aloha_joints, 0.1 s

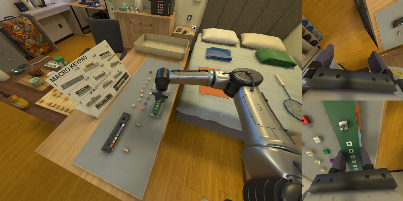R joints 87 51 -95 101 87 -83 101, 529 -279 56, -1 -1 -100, -77 -63 1, 39. L joints 159 74 -129 117 118 -108 41, 351 407 337, 0 0 -100, 0 -100 0, 94. Torso joints 280. Base. Head -30 54. Camera 223 -36 570, 51 -29 -81, -50 -87 0
[2.769, 1.297, -2.245, 2.047, 2.052, -1.882, 0.723, 1.00, 1.519, 0.888, -1.666, 1.758, 1.515, -1.453, 1.761, 0.41, 0.280, 0.000, 0.000, 0.000, -0.518, 0.947]

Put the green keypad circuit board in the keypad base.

[2.769, 1.297, -2.245, 2.048, 2.052, -1.881, 0.723, 1.00, 1.519, 0.888, -1.691, 1.756, 1.512, -1.429, 1.761, 0.31, 0.281, 0.000, 0.000, 0.000, -0.516, 0.947]
